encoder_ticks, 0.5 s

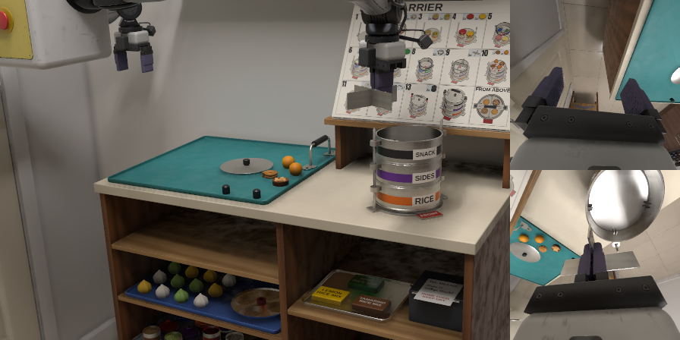R joints 99 78 -115 92 92 -73 39, 457 -552 244, 0 1 -100, -44 -90 0, 2. L joints 53 43 -50 92 64 -103 37, 559 300 238, 0 0 -100, 0 -100 0, 94. Torso joints 491. Base. Camera -860 -1215 532, 76 58 -29, 60 -80 -5
3171,2934,734,3092,3091,1218,2493,2,2655,2532,1482,3095,2773,875,2469,94,491,0,0,2048

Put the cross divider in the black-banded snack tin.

3110,2887,727,2888,3157,1272,2416,0,2656,2532,1483,3095,2773,874,2469,94,491,0,0,2048
